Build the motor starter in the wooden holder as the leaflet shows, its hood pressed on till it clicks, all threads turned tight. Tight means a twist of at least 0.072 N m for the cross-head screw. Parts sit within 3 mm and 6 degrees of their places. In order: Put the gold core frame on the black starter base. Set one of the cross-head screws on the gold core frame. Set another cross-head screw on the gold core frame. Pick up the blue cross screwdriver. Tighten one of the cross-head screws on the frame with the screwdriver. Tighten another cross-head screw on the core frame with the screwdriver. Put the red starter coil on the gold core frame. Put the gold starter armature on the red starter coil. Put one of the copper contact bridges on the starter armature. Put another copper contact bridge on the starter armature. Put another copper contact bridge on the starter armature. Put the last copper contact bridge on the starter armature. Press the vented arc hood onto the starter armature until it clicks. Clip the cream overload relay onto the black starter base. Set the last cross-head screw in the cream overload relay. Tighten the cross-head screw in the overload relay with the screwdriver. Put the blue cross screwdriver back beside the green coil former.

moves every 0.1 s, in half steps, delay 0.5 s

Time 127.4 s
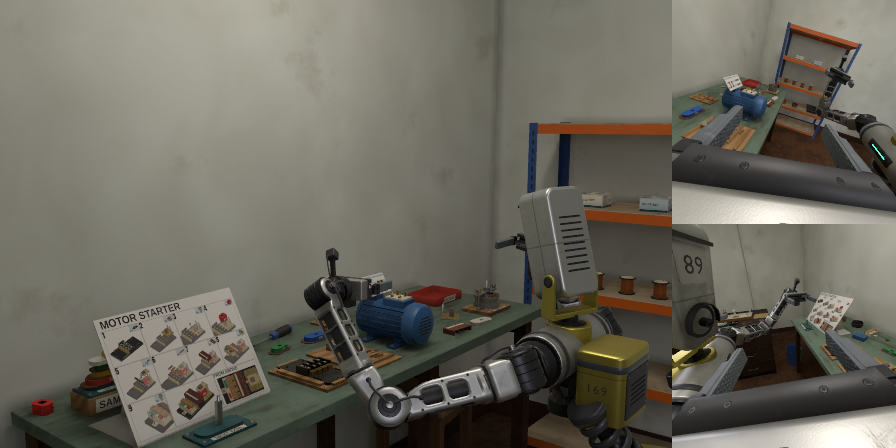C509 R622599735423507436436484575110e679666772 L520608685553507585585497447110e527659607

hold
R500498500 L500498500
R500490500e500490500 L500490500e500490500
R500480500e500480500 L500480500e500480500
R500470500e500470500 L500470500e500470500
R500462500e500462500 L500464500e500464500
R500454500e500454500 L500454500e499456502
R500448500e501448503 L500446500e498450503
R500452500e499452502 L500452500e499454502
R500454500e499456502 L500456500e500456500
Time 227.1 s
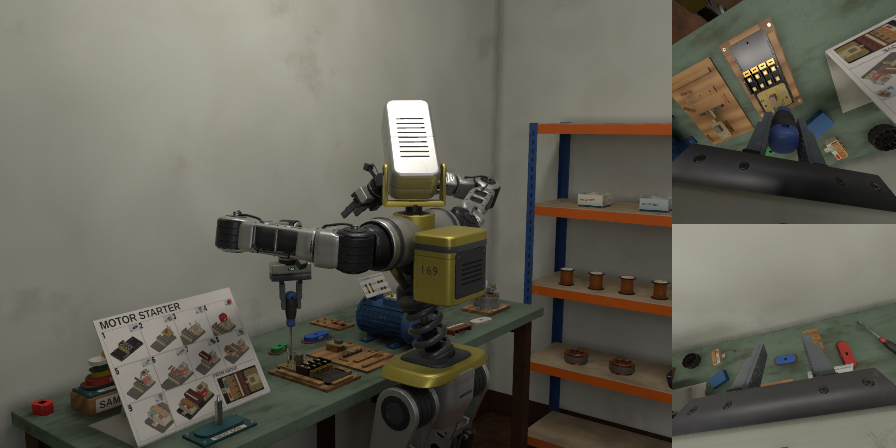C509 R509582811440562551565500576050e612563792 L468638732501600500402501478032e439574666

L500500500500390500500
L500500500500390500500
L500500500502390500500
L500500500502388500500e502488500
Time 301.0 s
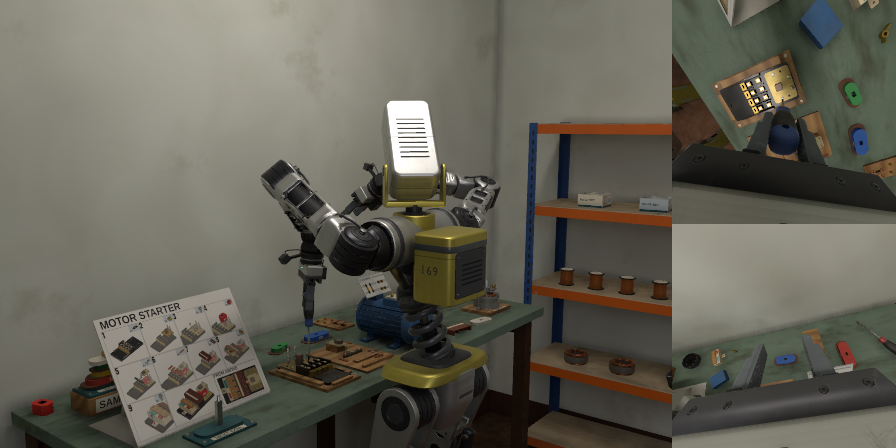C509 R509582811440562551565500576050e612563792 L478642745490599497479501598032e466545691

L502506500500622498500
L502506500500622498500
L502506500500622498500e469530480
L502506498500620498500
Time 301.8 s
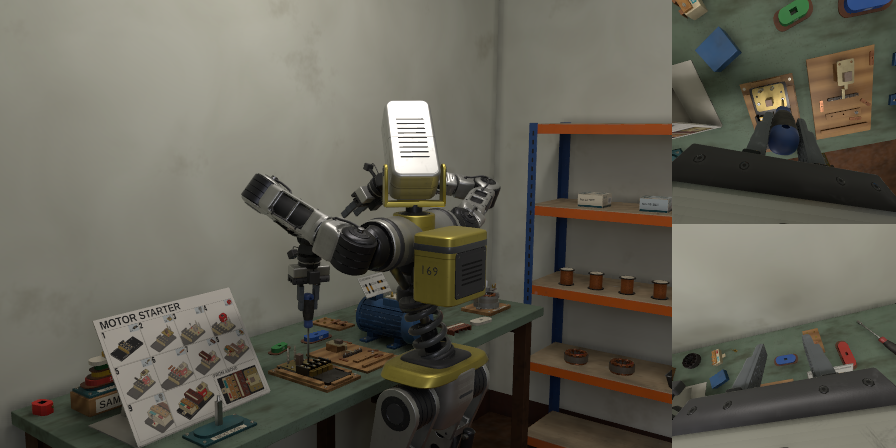C509 R509582811440562551565500576050e612563792 L479642746498600509598501521032e453554683

L500506498500620500500
L500506498500620498500
L498506496500622498500
L498506496502622498500e501522510
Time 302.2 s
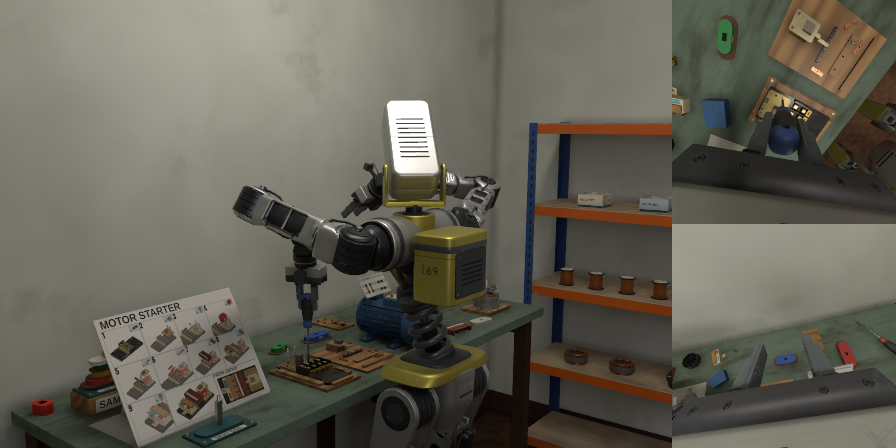C509 R509582811440562551565500576050e612563792 L479642746507600507572500430032e448561680

L498506496502620500500
L500506498500620500500
L498506500500622500500
L498506498500622498500
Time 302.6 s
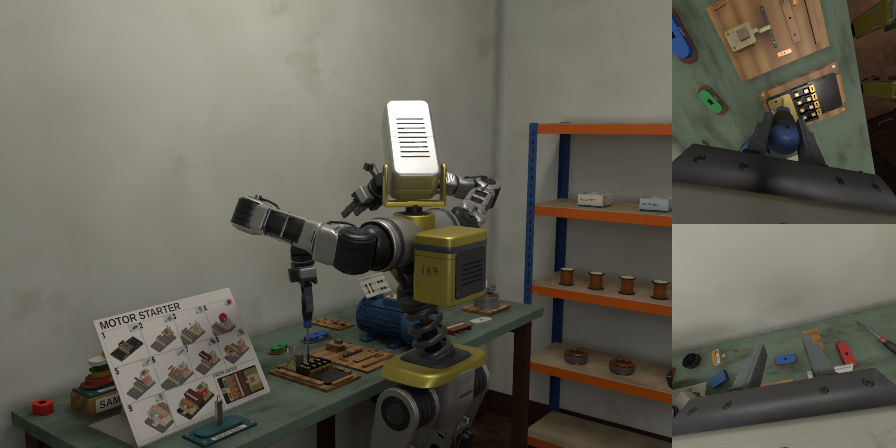C509 R509582811440562551565500576050e612563792 L479642745510599499493500400032e447567681

L498506498502614498500e507508513
L498506500500574500500
L500506500500530500500
hold
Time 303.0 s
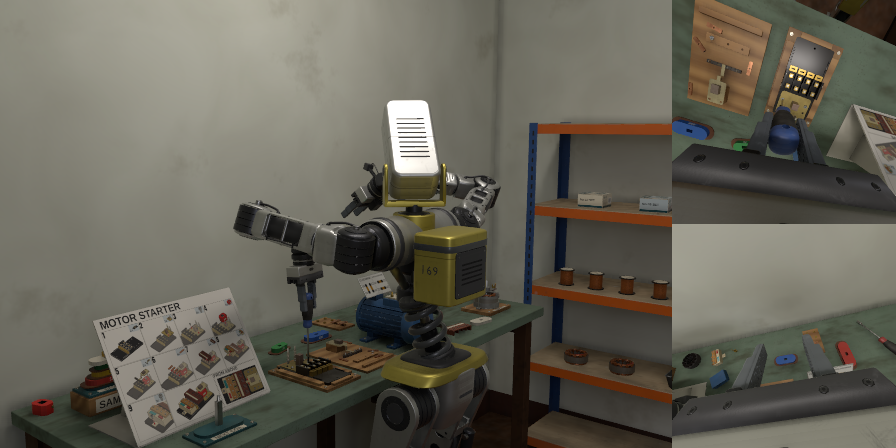C509 R509582811440562551565500576050e612563792 L479642745507599492426500432032e449570684

hold
L500504500500494498500
L500500500500486498500
L500496500500492500500
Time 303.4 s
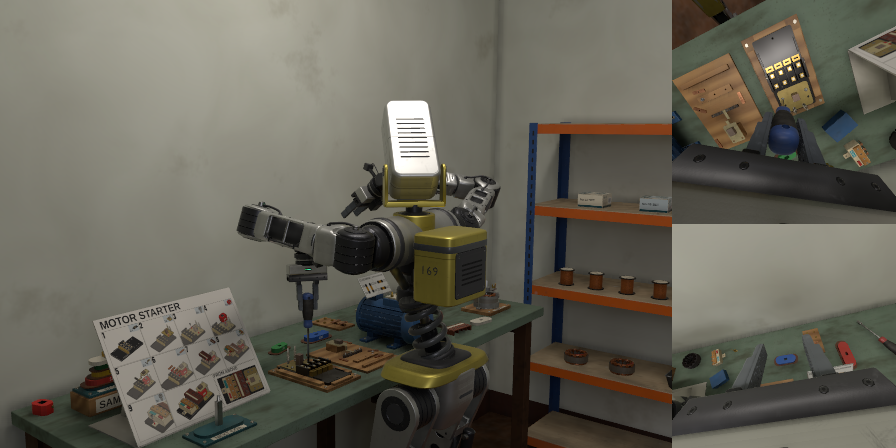C509 R509582811440562551565500576050e612563792 L479642745502599490402500479032e450571686

L500492500500494500500
L500492500500460500500
L500496500500418500500
L500498500500396500500
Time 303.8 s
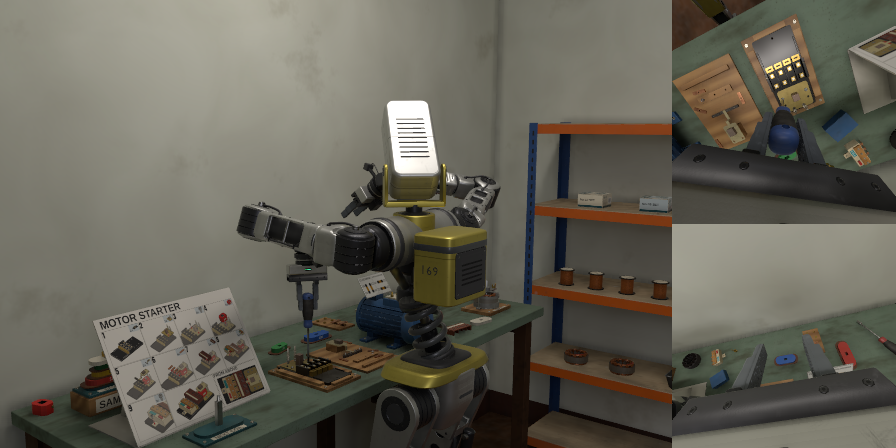C509 R509582811440562551565500576050e612563792 L479642745503599490403500474032e450571686

L502500502500392500500e493486485
L502500502500392500500
L500498502500392500500
L500498502500392500500
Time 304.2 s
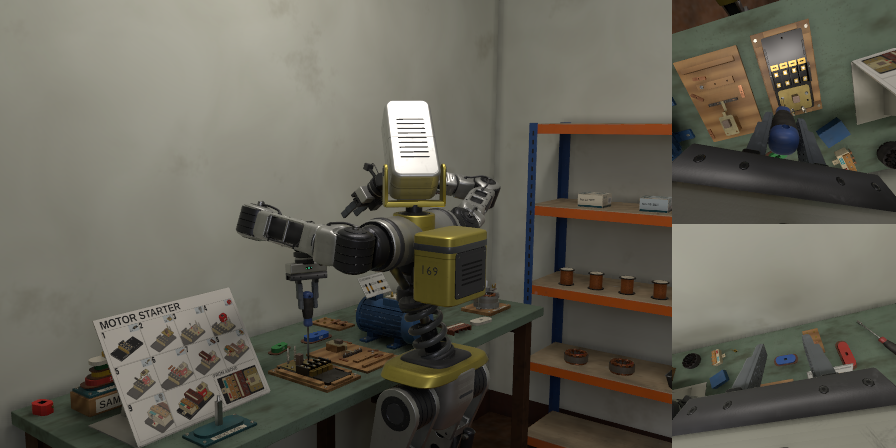C509 R509582811440562551565500576050e612563792 L479641745506599491416500446032e449570685

L500502502500400500500
L500508502500436500500e502486498
L500514500500480500500e502496502
L502510500500526500500
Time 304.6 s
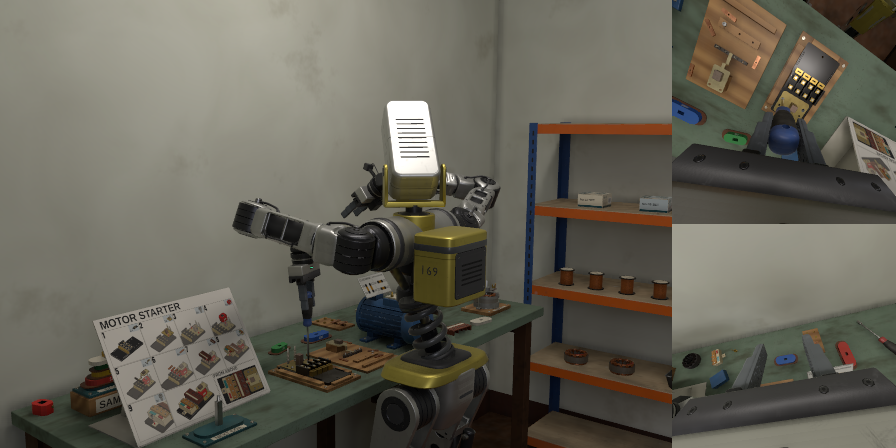C509 R509582811440562551565500576050e612563792 L479641745510599498479500402032e448567682

L500506498500560500500
L500506498500576500500
L500506498500574500500
L500506498500550500500
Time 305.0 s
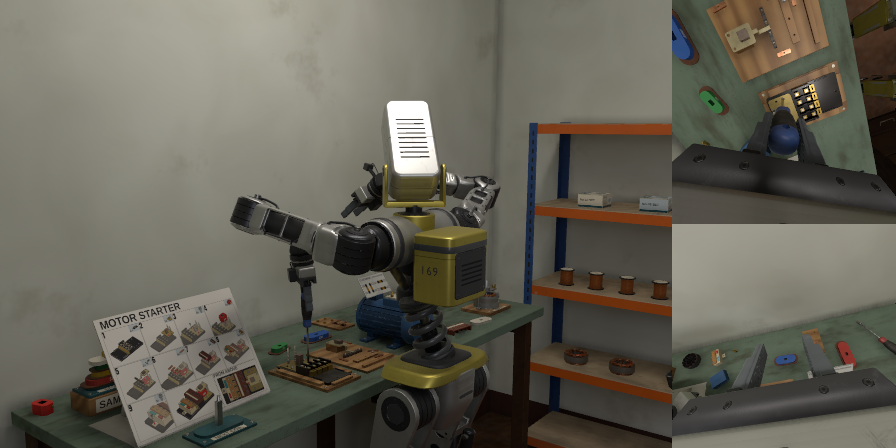C509 R509582811440562551565500576050e612563792 L479642745510599503525500403032e447565680

hold
L500506500
hold
L500506500500504500500
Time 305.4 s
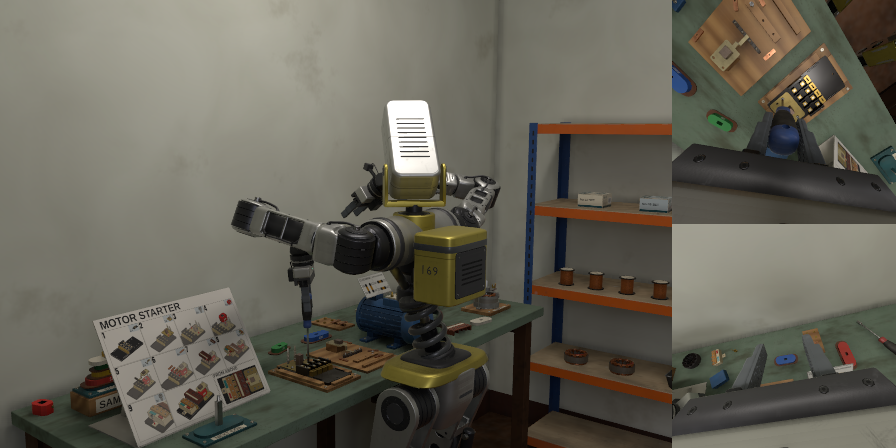C509 R509582811440562551565500576050e612563792 L479642745510599498477500403032e448568682

L500504500500494500500
L500500500500484500500
L500496500500486500500
L500490500
L500490500
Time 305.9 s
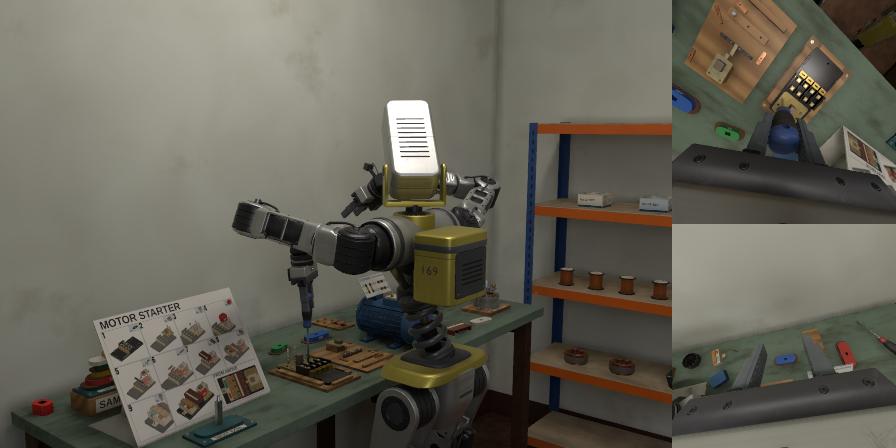C509 R509582811440562551565500576050e612563792 L479642745510599497474500404032e448568682

L500496500500500500500
hold
hold
L500484500
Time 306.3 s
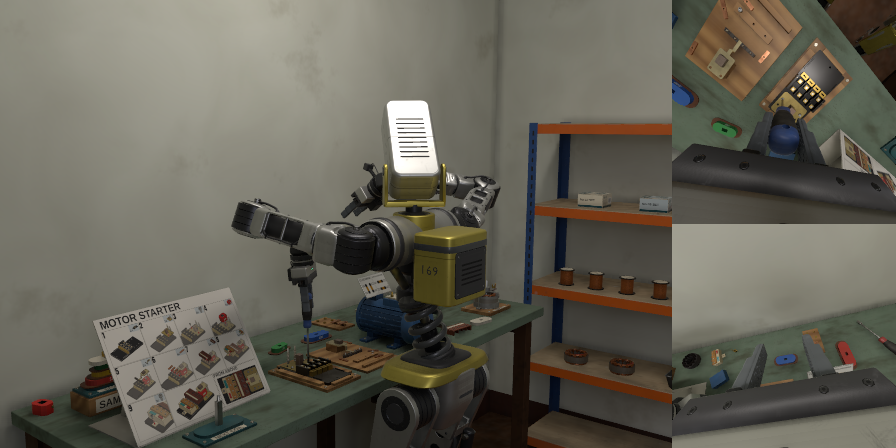C509 R509582811440562551565500576050e612563792 L479641745510599498482500402032e448568682

L500468500
L498450498500498500500
L496440496500494498500e501466486
L487428487500480494500
L474420478499464488500
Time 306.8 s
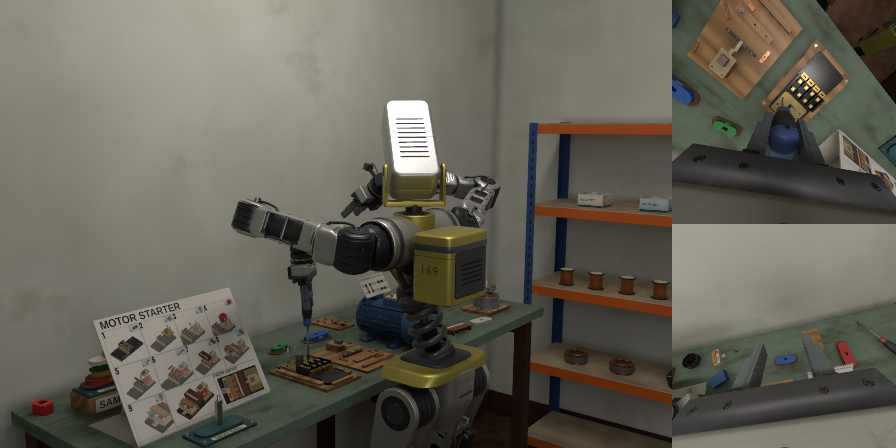C509 R509582811440562551565500576050e612563792 L479641745510599498482500402032e448567681

L462418469501450484500
L458420465501442482500
L457426465503438482500
L454432467505438482500e484478417
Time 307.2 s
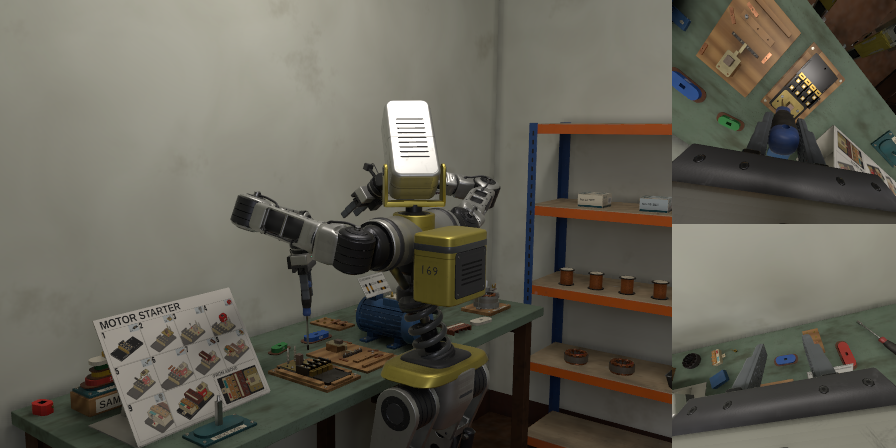C509 R509582811440562551565500576050e612563792 L478628744512599499488500401032e447560678

L452438466507438482500e488482413
L452442466509438483500e492488413
L452448466511438485500
L450450468513440487500
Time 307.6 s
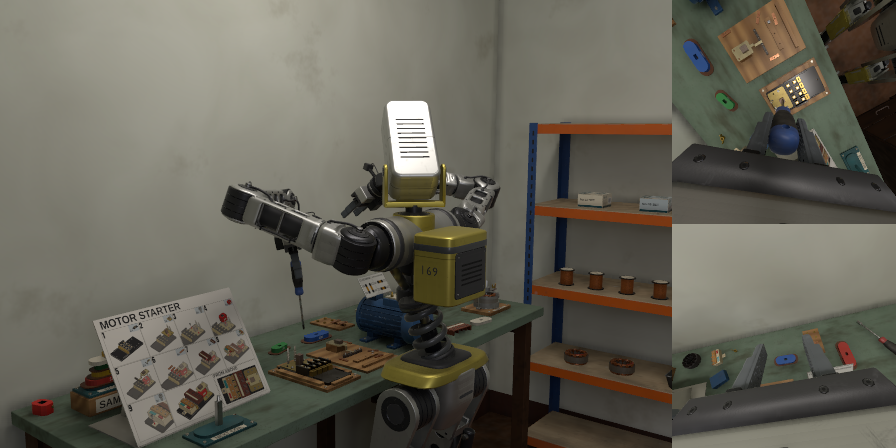C509 R509582811440562551565500576050e612563792 L471612738522597506523501403032e442555662

L448454468515440489500
L446458468517438491500
L446462468517438491500
L444464468519438493500
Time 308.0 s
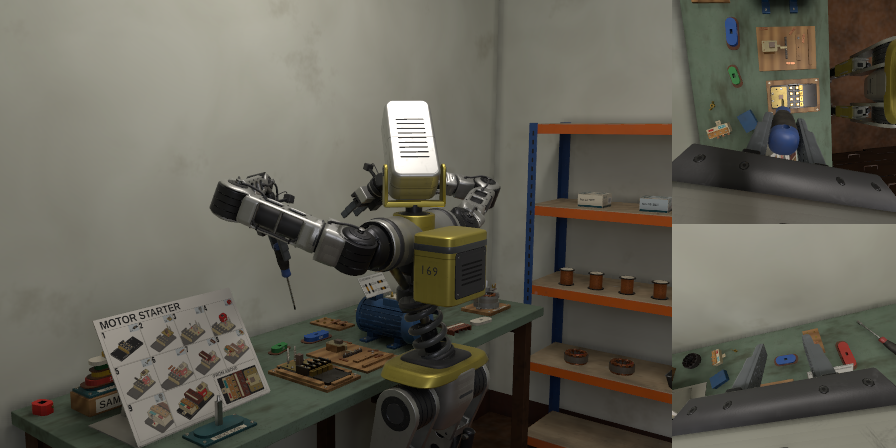C509 R509582811440562551565500576050e612563792 L459598730528592527569501427032e440553643

L444468466518438495500e519506429
L443470464518438497500e523506434
L443474464518438499500
L441478463518438503500
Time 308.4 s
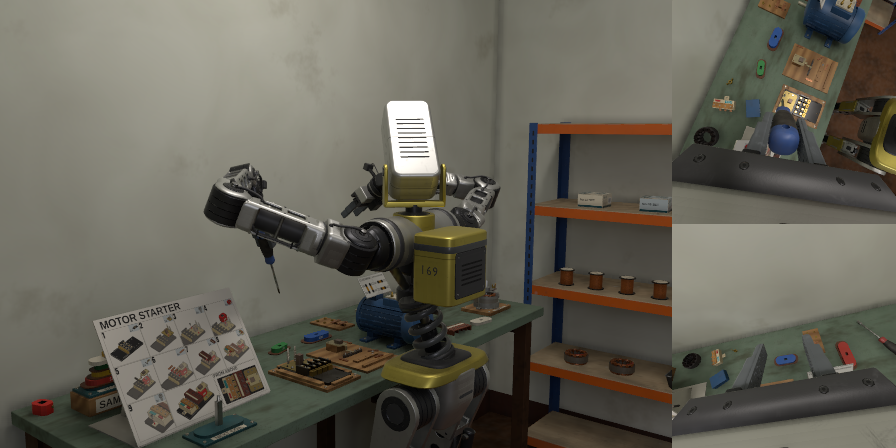C509 R509582811440562551565500576050e612563792 L449590724519587546591501460032e442554626

L439482461518438505500
L439488459520438505500
L441496459518438507500
L443504460515438509500
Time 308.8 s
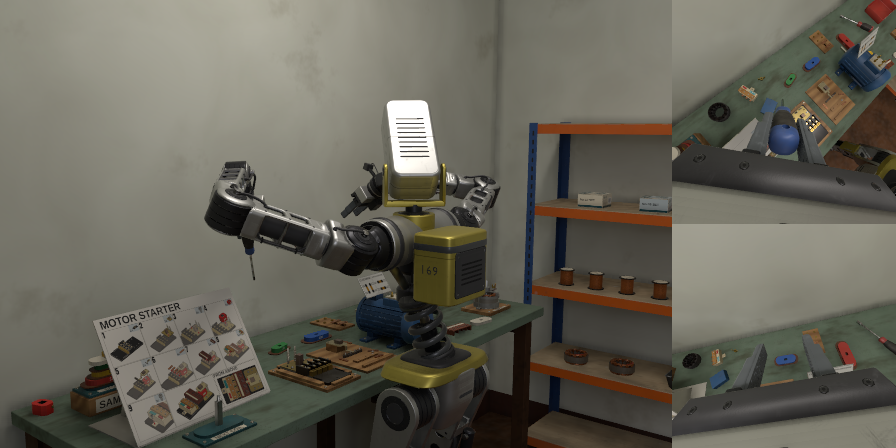C509 R509582811440562551565500576050e612563792 L436583716493578562599501510032e446556612

L451508464513448509500
L460512469509460509500
L477510482506476504500e502498496
hold
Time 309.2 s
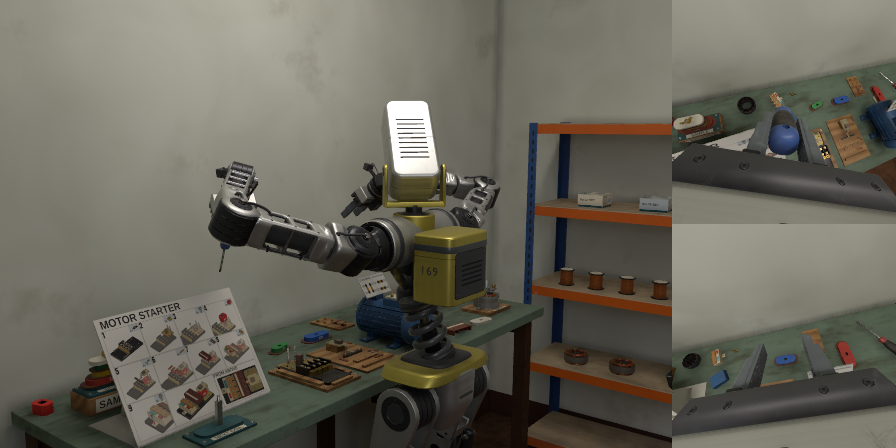C509 R509582811440562551565500576050e612563792 L423580707461569562585500553032e449560604

L500498500
hold
B499500501
B494500506
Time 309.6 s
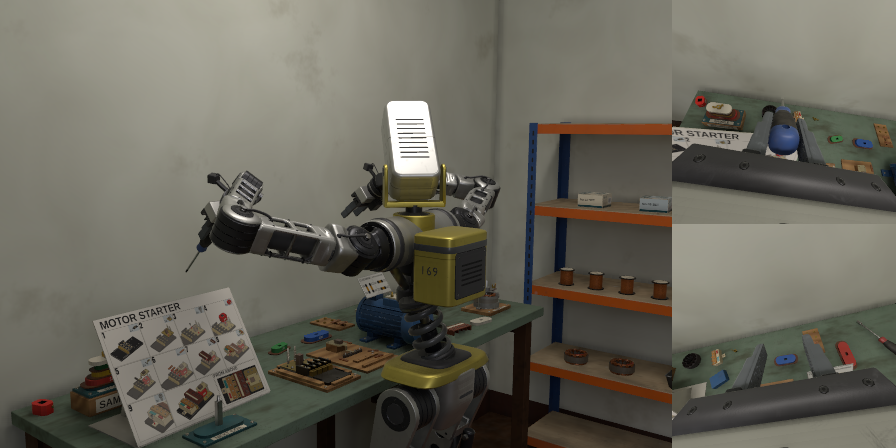C509 R509582811440562551565500576050e612563792 L415582701441562552566500575032e449562602

B485500517
B473499530
B462499542
R500498496 L505496495 B453498552
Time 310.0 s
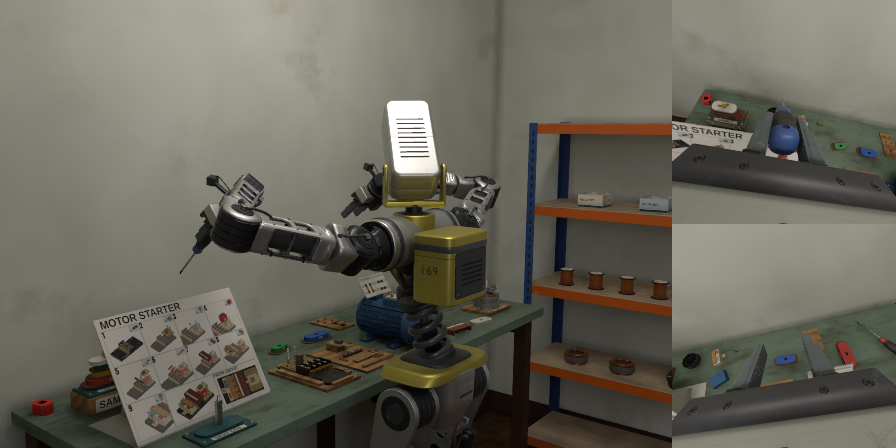C509 R509582811440562551565500576050e612563792 L414582701440562551565500576032e450561602

L503498496 B445497560
B439496567
R502498499 L502498499 B435496572
L503498497499498502500 B433495575
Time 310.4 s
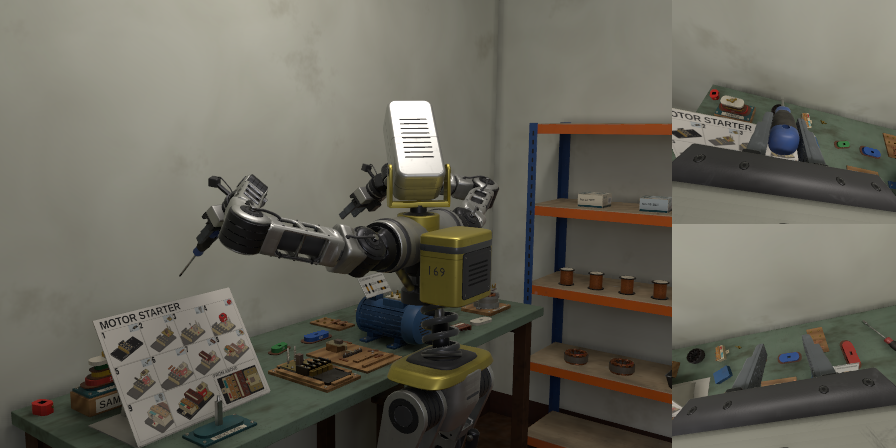C509 R506582801436562546559500581050e610563790 L420583683436562546559500581032e464561587

B432495575
B433495573
B437496570
B443497564
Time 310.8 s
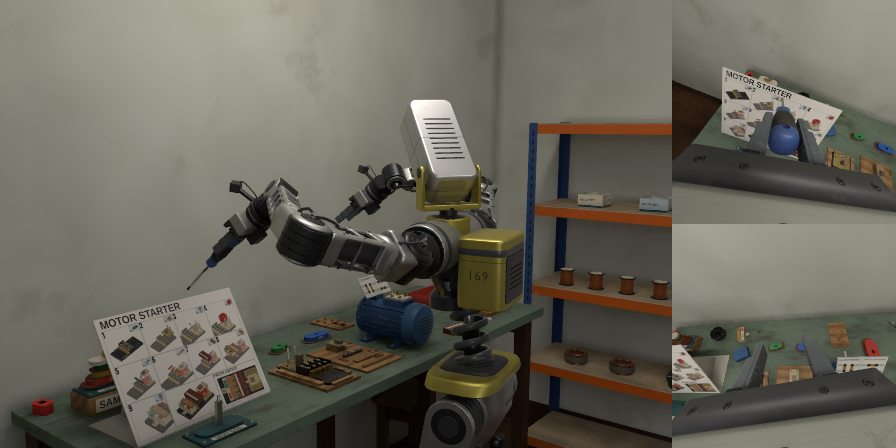C509 R503582774429562533542500591050e607563784 L442582642429562533542499591032e503562556

L498500503 B450497556
B459498546
R499502504 B469499535
B480500523
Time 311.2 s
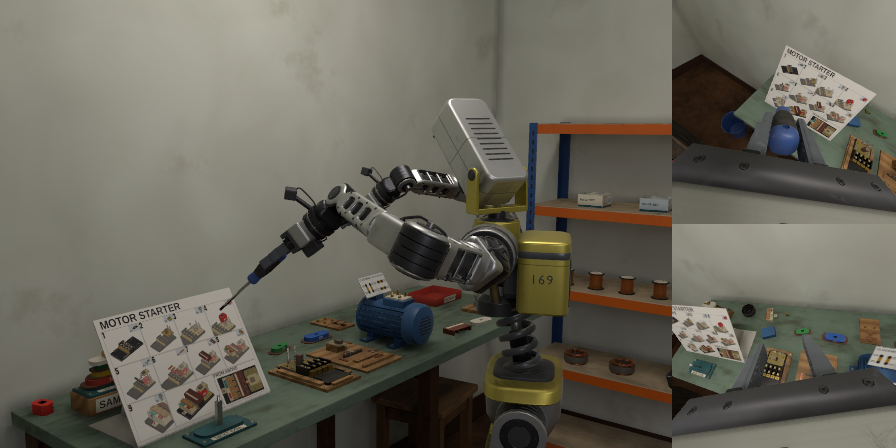C509 R507582744423562517522500598050e606563777 L476582602423561516521500598032e554562532

L493502502 B490500511
R499502501 L493502505500502500500 B501500504
B510500505
B518500511
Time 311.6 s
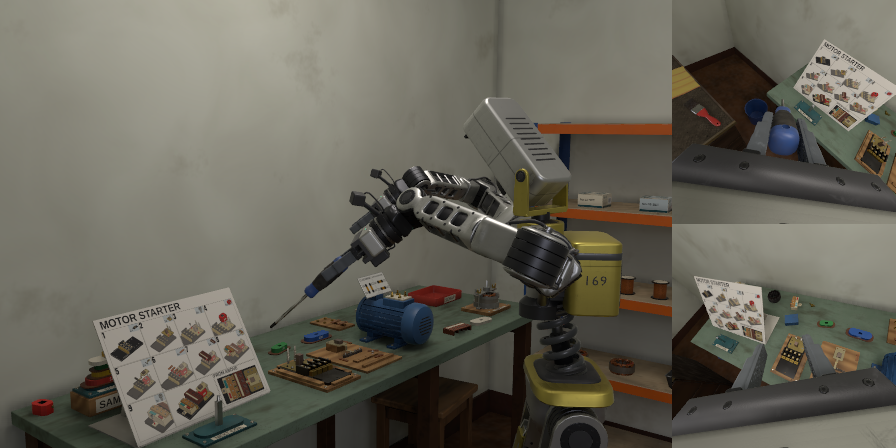C509 R513582726421562506508500600050e606563772 L503582581421561505507500600032e589562522

B525500518
B532501523
L499500499 B539501528
L500500497 B546501532
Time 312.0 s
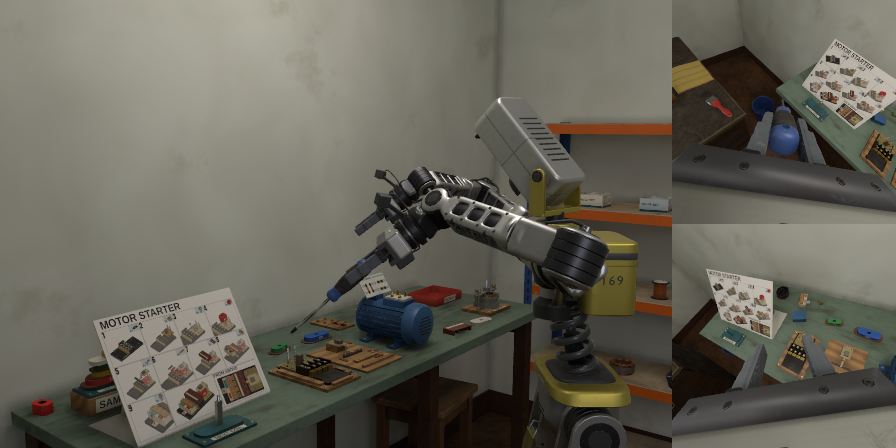C509 R511582723421562504505500600050e604563771 L504582579421561504505500600032e593561521

B552502536
B557502540
B562503543
R499500498 B566503545
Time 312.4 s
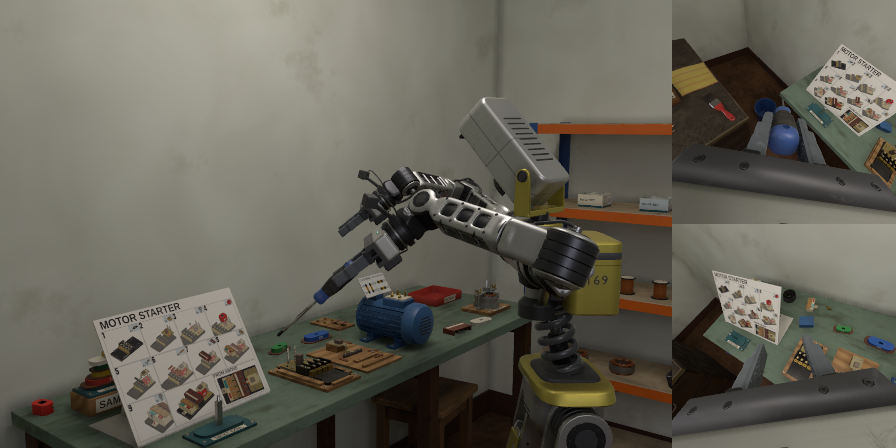C509 R497582717421562500500500600050e583563770 L497582572421561500500500600032e588562519

B569503547
B570503550
R499500498 B572503551
L502500499500498500500 B573503551
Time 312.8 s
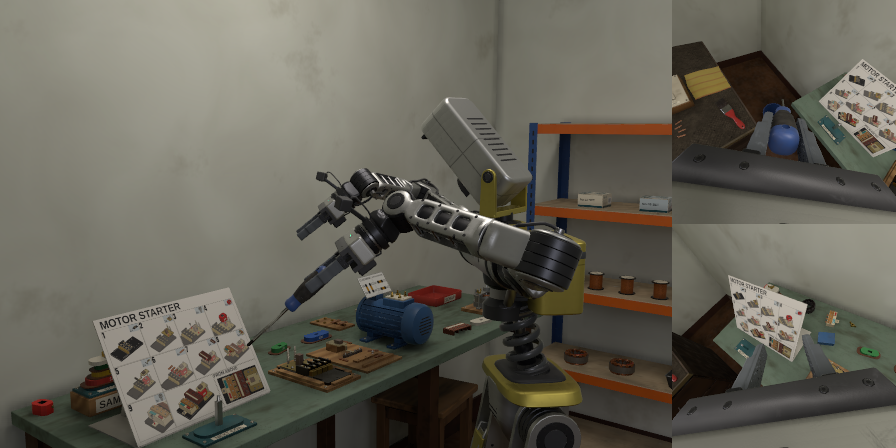C509 R462582699422562490487500599050e545563763 L482582555422561490487500599032e579562515

B573504550
B571504549
B569503548
B566503546
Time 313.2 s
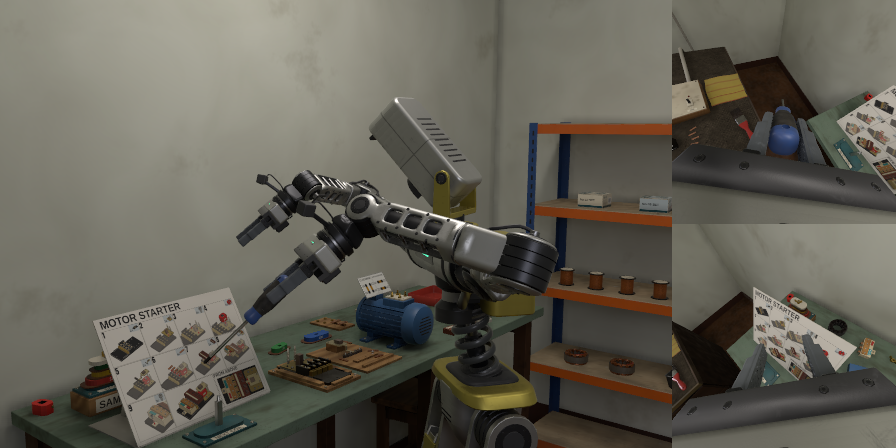C509 R426582673424562478473500596050e498563749 L466582534424561478473500596032e568562508

B563502544
B558502541
L500500500 B553502537
B547502533
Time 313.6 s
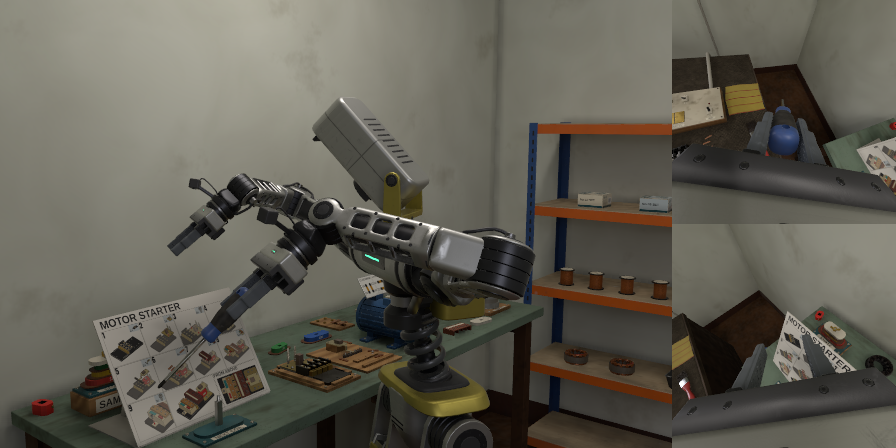C509 R397582646428562469461500592050e454563727 L455582513428561468460500592032e558562500

R502498501 B541501528
B534500524
B527500519
R503500504 B519500513
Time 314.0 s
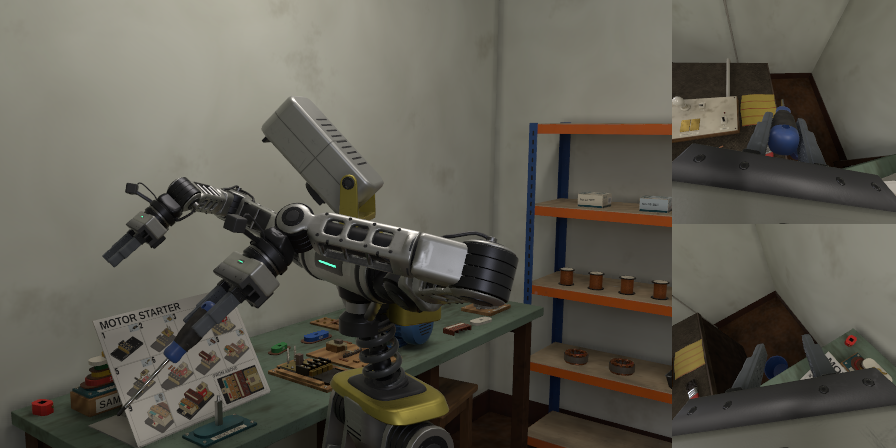C509 R370582612433562459448500585050e420563705 L446582489433561458447500585032e551562492

R503500504 L500498502 B511500507
hold
R501498504
hold
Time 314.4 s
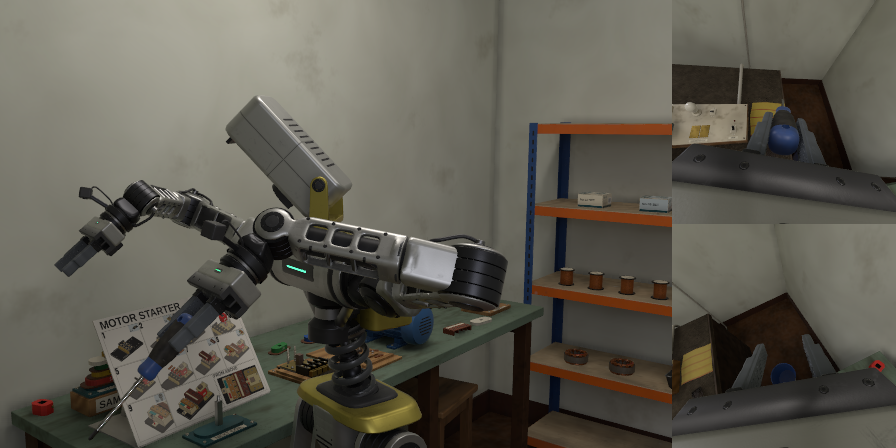C509 R358582594436562454442500581050e401563689 L443583476436561454441500581032e547561486

L500500500500502500500
hold
hold
hold
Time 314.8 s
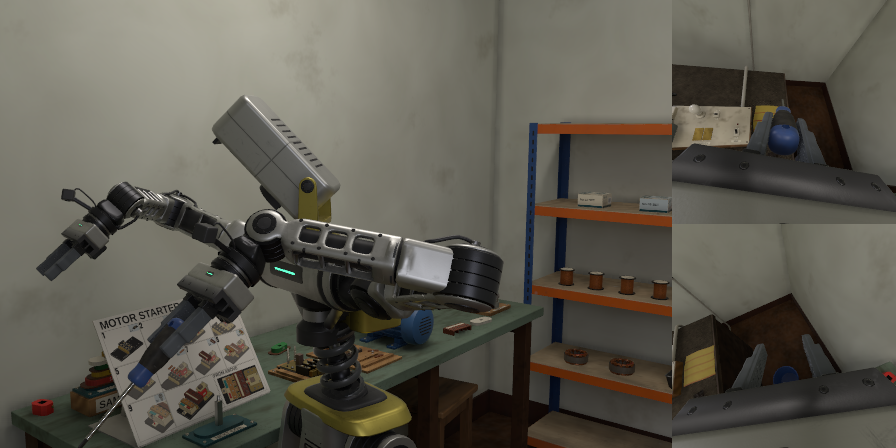C509 R356582590437562453441500581050e398563687 L442582474437561453440500580032e546561485

R487512522501508494500
R473528545502518488500
R462542567501526482500
R454550582503532477500
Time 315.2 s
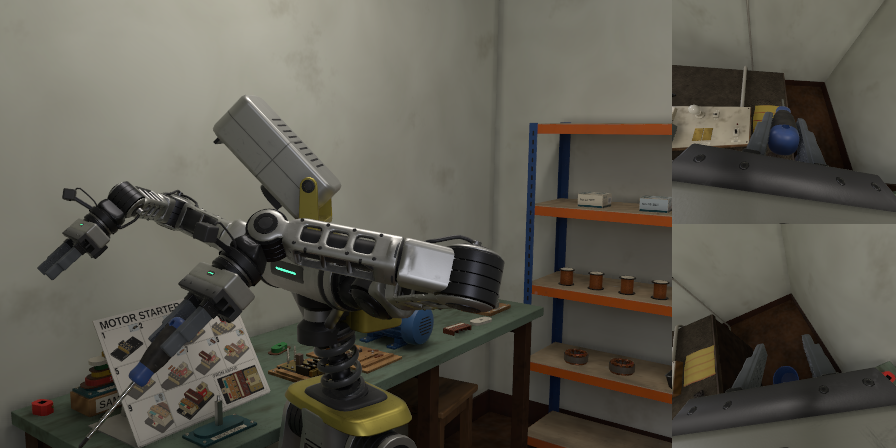C509 R356582591437562453441500581050e398563687 L442582474436561453441500581032e547561485

R451552589504536475500
R451552587504536475500
R453550586503534477500
R453552586503534477500
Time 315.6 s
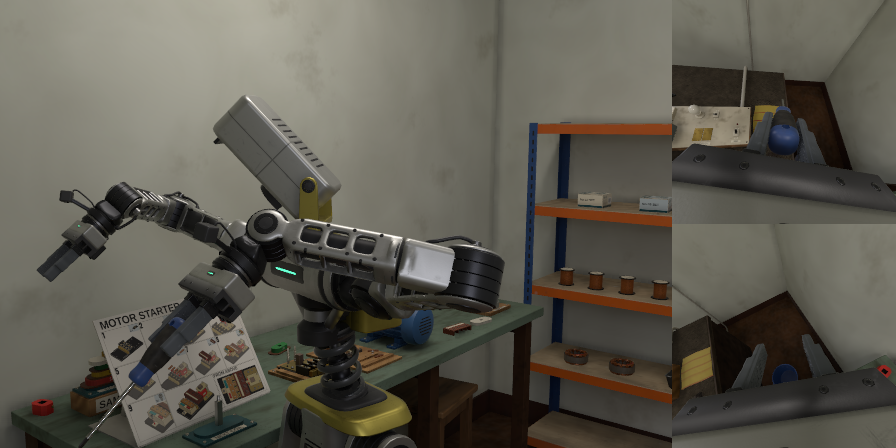C509 R351587599437567461450504587050e399567689 L442582474436561453441500581032e547561485

R455554586505534477500
R458556583505534477500
R462560579503534477500
R465564576503532479503
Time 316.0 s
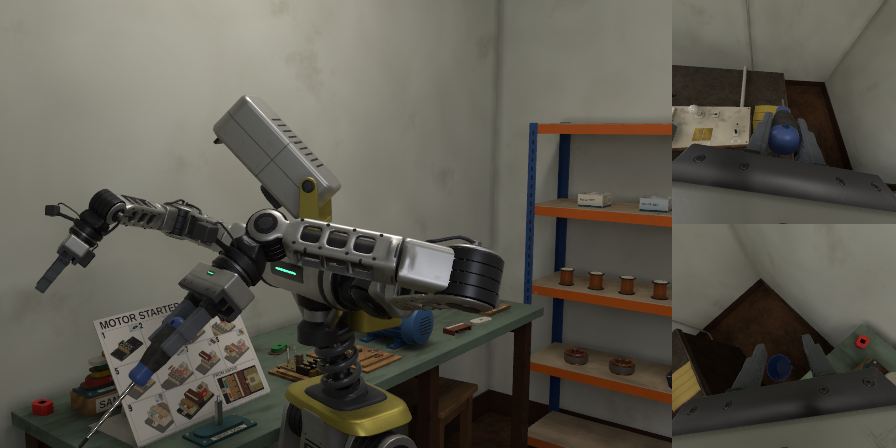C509 R342597615441577476472508596050e402572693 L442582474436561453441500581032e547561485

R469570572503530481500e497498494
R474576569503528481500
R478580564503526483500
R481586562503524483500
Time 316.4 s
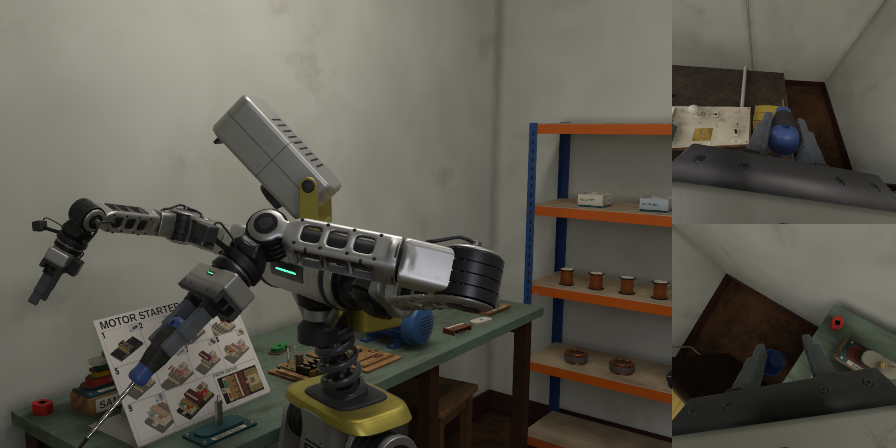C509 R332608633452587492498509600050e402575694 L442582474436561453441500581032e547561485

R482586555502522486500
R486586551502518488500
R487586545501514492500
R487586536501510494503
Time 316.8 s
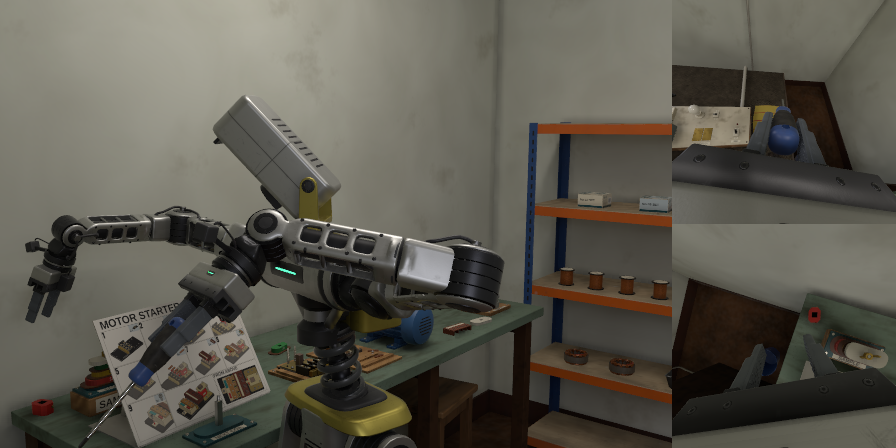C509 R326626650466594504523505597053e401575693 L442582474436561453441500581032e547561485

R488586528
R489582522
R491566518
R494548511
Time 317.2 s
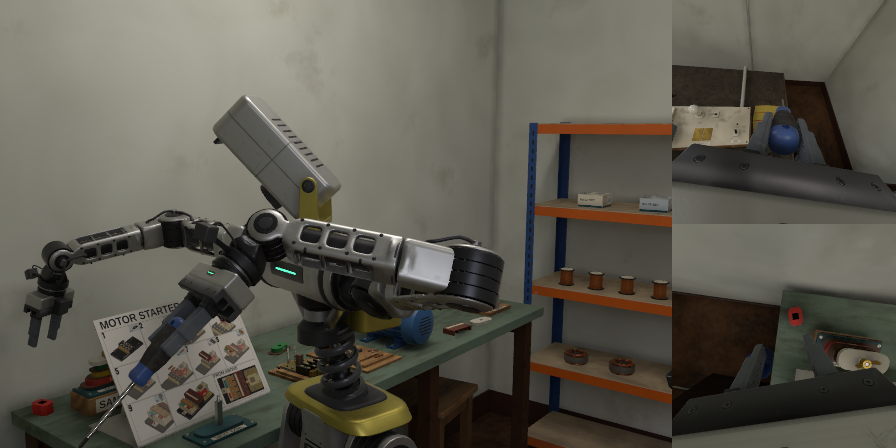C509 R323643660475597508536501593053e398576690 L442582474436561453441500581032e547561485

R497528507
R498514502
Re502508500
hold
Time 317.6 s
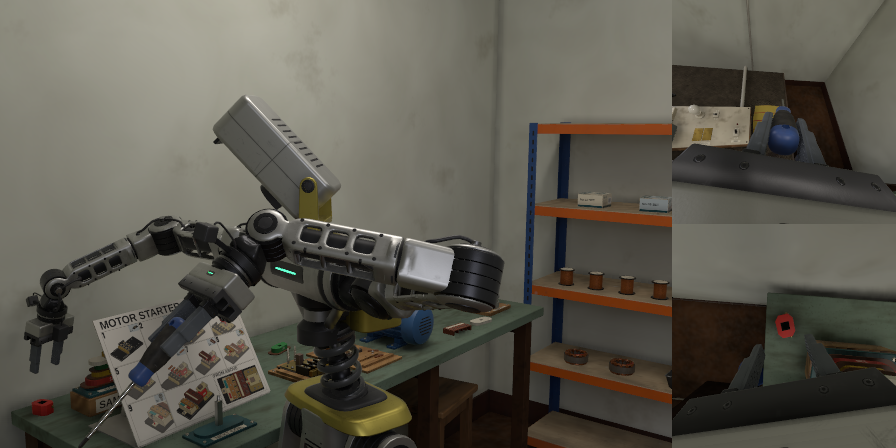C509 R320661666478597509539500592056e394580685 L442582474436561453441500581032e547561485

R500500502500502500500
hold
hold
hold
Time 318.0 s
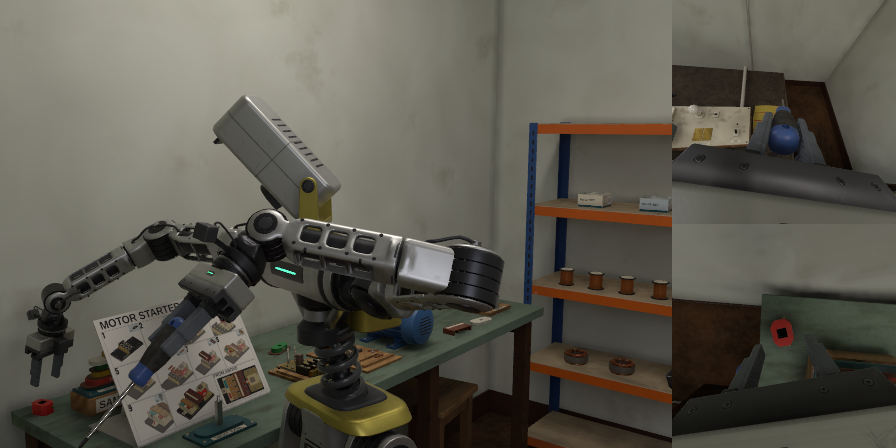C509 R319666667478597509539500592056e393582684 L442582474436561453441500581032e547562485

R498518498
R494536499
R492550499
R490554498
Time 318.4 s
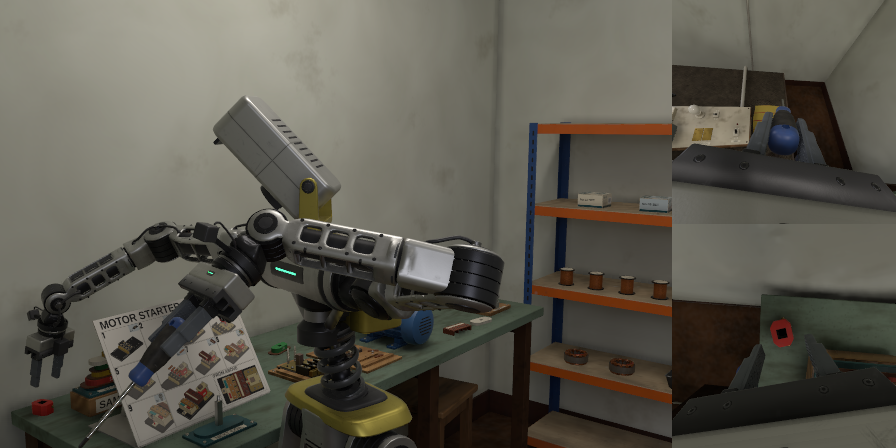C509 R319666667478597509539500592056e393582684 L442582474436561453441500581032e546562485

R492548499
R494538501
R498526500
R498516500
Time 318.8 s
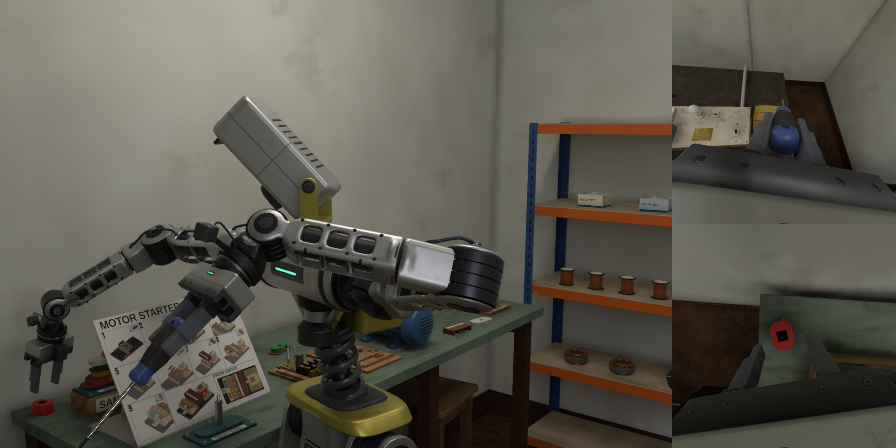C509 R318673667478597509539500592056e391585680 L442582474436561453441500581032e547562485

R498508500
hold
hold
hold
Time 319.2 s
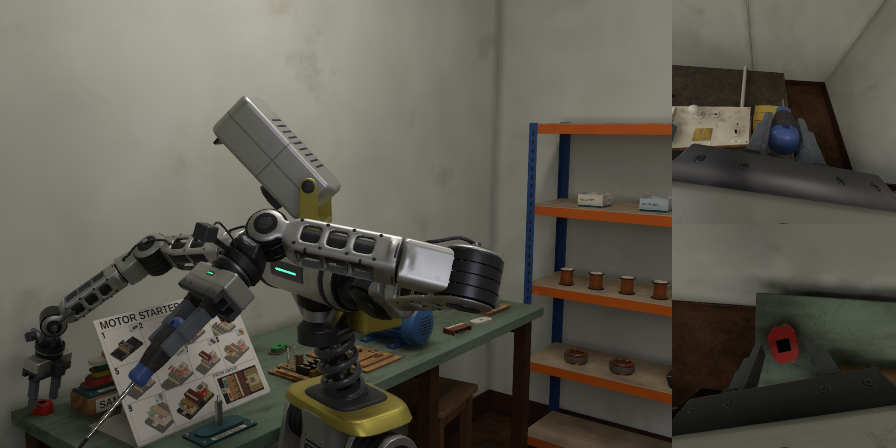C509 R317682667478597509539500592056e389589675 L442582474436561453441500581032e547562485

hold
R500500500500498500460
R500500500500498500460
R500500500500500500461
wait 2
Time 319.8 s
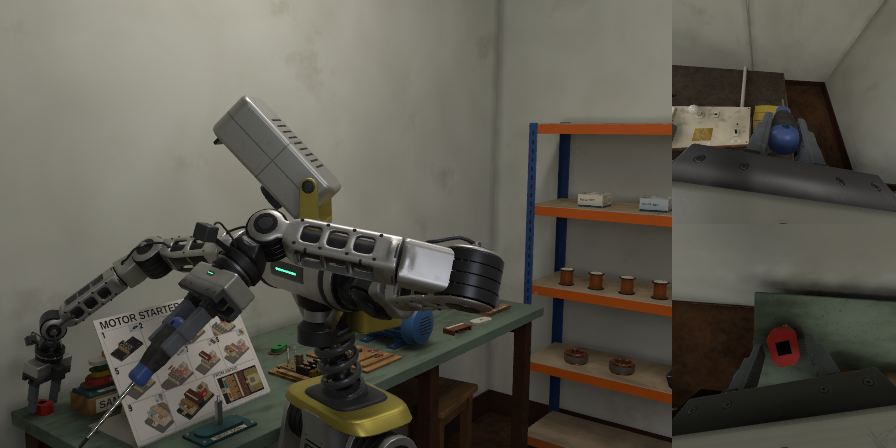C509 R317682667478597509539500592056e389590675 L442582474436561453441500581032e547562485

hold
hold
hold
R502486500
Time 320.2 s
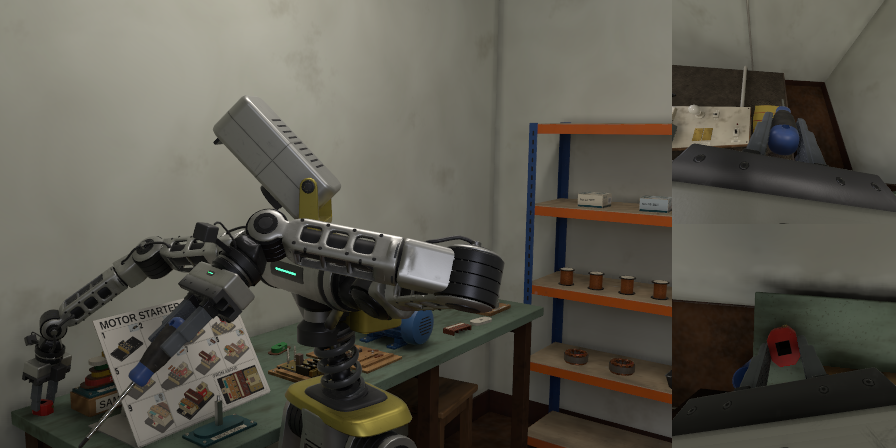C509 R317682667478597509539500592037e389590675 L442582474436561453441500581032e547562485

R502468500
R502448500
R504430497
R507414493
R511402490
R514398488500498502500
R516398487503496504500
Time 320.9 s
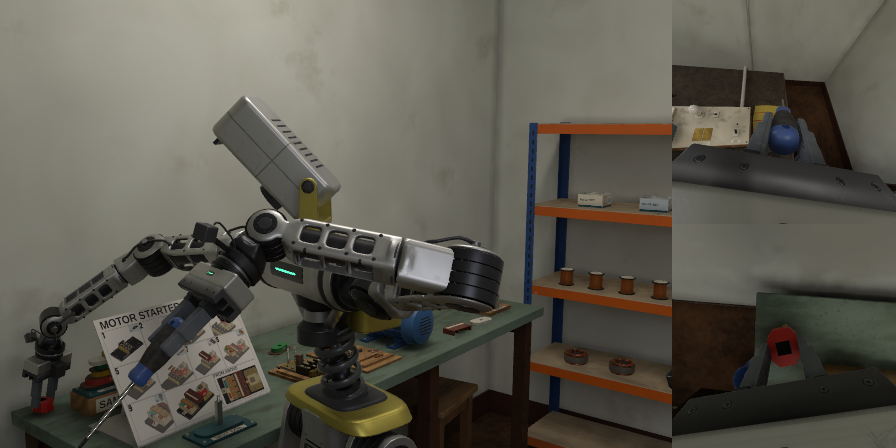C509 R317676667478597509539500592037e390587678 L442582474436561453441500581032e546562485

R519398489503494506500
R521398489503494506500
R524400486503494506500
R526402482503494508500
